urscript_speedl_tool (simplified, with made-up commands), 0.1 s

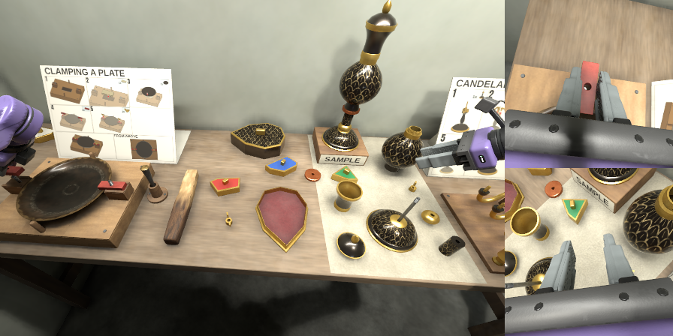R 435 389 415, -53 71 46, 65 0 76, 38. L -631 409 403, -70 71 6, 8 0 100, 22. Base. Head 3 46. Camera 551, 0 72 70, 100 0 0

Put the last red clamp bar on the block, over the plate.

right: speedl(in_tool([-0.181, 0.097, 0.075, 0.15, 0.03, -0.17]), a=5)
right: rq_move(113)
left: speedl(in_tool([0.000, 0.000, 0.000, 0.00, 0.00, 0.00]), a=5)
left: rq_move(255)
set_base([0.000, 0.000, 0.00])
set_head([0.00, 0.00])
